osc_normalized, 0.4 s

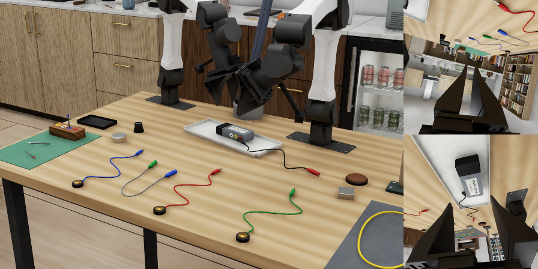R 187 43 112, 5 41 -91, -99 10 -1, 64. L 359 228 160, 22 -79 -57, 95 32 -6, 13. Camera 1395 962 597, -71 -60 -37, -64 77 -1

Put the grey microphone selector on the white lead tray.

[-0.015, -0.039, 0.017, -0.045, 0.017, 0.001, -0.70, 0.000, 0.000, 0.000, 0.000, 0.000, 0.000, 0.67]
